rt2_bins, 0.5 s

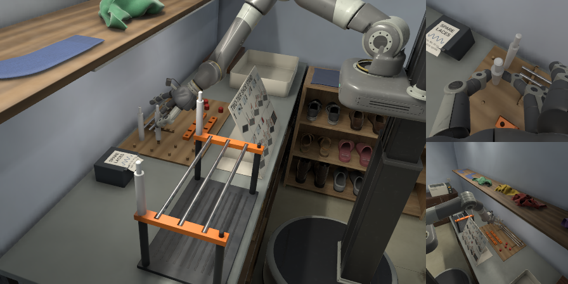R 791 145 117, 63 35 -69, 48 -88 0, 17, tips 0 -22 175, 30 111 167, 0 18 178, -30 111 168. Base. Camera 262 1267 820, 22 -81 -54, -95 -30 5

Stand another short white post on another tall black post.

0 128 128 141 128 128 128 252 128 128 128 128 118 133 128 128 128 128 123 131 128 128 128
